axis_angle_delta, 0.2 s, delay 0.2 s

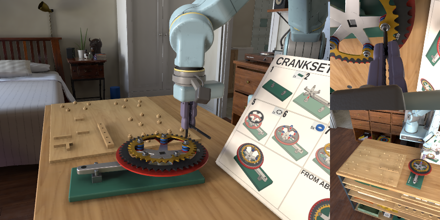R 570 195 955, 0 -1 -100, -100 -5 0, 4. Base. Camera 822 714 1156, -34 -89 -29, -93 35 1

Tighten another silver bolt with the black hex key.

position: -0.5 -0.1 0.0; rotation: 0.00 0.00 1.00 45.8; gripper: 0.0
base: 0.0 0.0 0.0
